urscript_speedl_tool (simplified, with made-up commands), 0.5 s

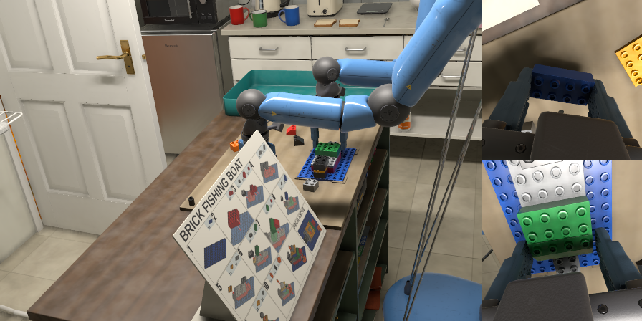R 177 736 1451, 0 100 -1, -93 0 36, 72. L -30 728 1246, 0 100 0, -59 0 81, 63. Base. Camera 1657, -5 46 88, 99 11 0

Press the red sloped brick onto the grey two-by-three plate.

right: speedl(in_tool([-0.008, 0.008, -0.044, 0.00, 0.00, 0.06]), a=5)
right: rq_move(61)
left: speedl(in_tool([0.000, 0.000, 0.000, 0.00, 0.00, 0.00]), a=5)
left: rq_move(111)
set_base([0.000, 0.000, 0.000])
